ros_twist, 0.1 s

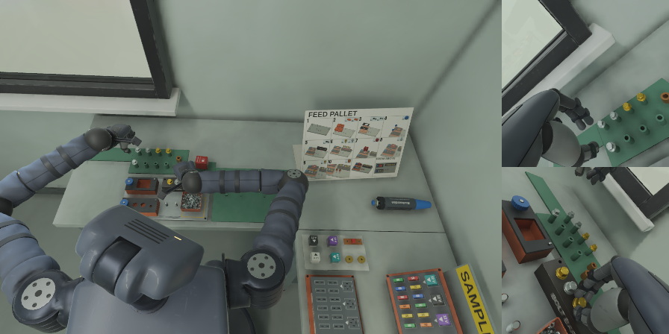R 521 -7 59, 14 1 -99, 91 40 14, 9, tips 14 32 124, 24 55 125, 6 58 126, -10 43 56, -22 42 51. L 624 174 163, 8 2 -100, -99 13 -7, 24, tips 15 -28 125, 23 -66 125, 7 -67 125, -10 -40 66, -21 -39 60. Camera -83 -153 1062, 54 -10 -84, -11 -99 5

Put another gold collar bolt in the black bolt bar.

right_twist: {linear: {x: 0.000, y: 0.000, z: 0.000}, angular: {x: 0.00, y: 0.00, z: 0.00}}
right_gripper: {position: 0.012}
right_thumb: {thumb_x: 0.000, thumb_y: -0.011, thumb_z: 0.001}
right_index: {index_x: 0.001, index_y: 0.011, index_z: 0.002}
right_middle: {middle_x: 0.001, middle_y: 0.011, middle_z: 0.002}
right_ring: {ring_x: 0.000, ring_y: 0.000, ring_z: 0.000}
right_little: {little_x: 0.000, little_y: 0.000, little_z: 0.000}
left_twist: {linear: {x: 0.146, y: -0.063, z: -0.152}, angular: {x: 0.00, y: 0.00, z: 0.00}}
left_gripper: {position: 0.024}
left_thumb: {thumb_x: 0.000, thumb_y: 0.000, thumb_z: 0.000}
left_index: {index_x: 0.000, index_y: 0.000, index_z: 0.000}
left_middle: {middle_x: 0.000, middle_y: 0.000, middle_z: 0.000}
left_ring: {ring_x: 0.000, ring_y: 0.000, ring_z: 0.000}
left_little: {little_x: 0.000, little_y: 0.000, little_z: 0.000}
